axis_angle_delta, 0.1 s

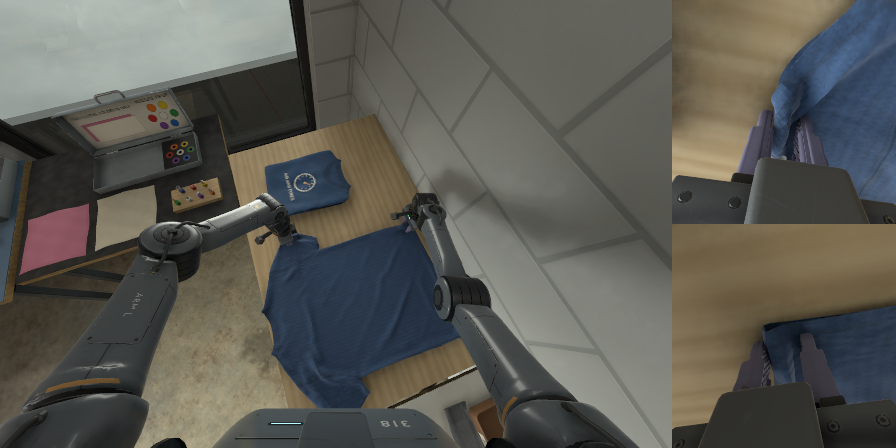R 565 -302 14, 0 0 -100, -94 -34 1, 32. L 503 195 17, 0 0 -100, -94 -35 0, 23. Base. Head 0 69. Camera 216 0 925, 36 0 -93, 0 -100 0

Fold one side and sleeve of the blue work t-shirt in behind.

right position: -0.5 -0.1 -0.1; rotation: 0.70 -0.70 -0.15 0.1; gripper: 0.0
left position: -0.5 -0.2 0.0; gripper: 2.0
base: 0.0 0.0 0.0
